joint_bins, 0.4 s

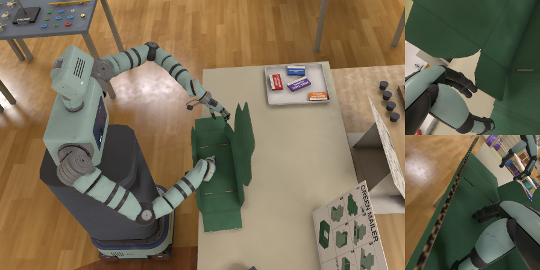R joints 50 30 -43 79 93 -73 -20, 518 -51 13, 1 2 -100, 21 98 2, 81, tips 12 -12 103, 18 89 104, 3 93 105. L joints 54 61 -61 100 52 -44 53, 572 198 71, 18 -7 -98, -89 42 -19, 46, tips 13 -8 105, 18 -68 106, 4 -67 105. Torso joints 239. Base. Camera 660 -950 1519, -10 59 -80, 99 2 -11

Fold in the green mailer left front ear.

128 128 128 127 128 128 128 236 129 129 128 128 128 128 129 126 128 131 176 107 177 176 165 53 139 128 128 128 128 128 128 128 128 128 128 128 128 128
